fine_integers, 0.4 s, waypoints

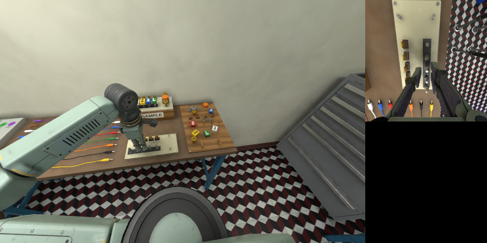R 547 132 58, 0 0 -100, -100 -3 0, 22. Base. Head -7 47. Camera 235 -9 516, 68 -8 -73, -12 -99 0
54743,13232,5849,-22519,21847,24,2203,0,0,0,-1193,8192

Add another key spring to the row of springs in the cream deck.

57118,8340,7805,-24157,20006,34,2204,26,-50,6,-1185,8168
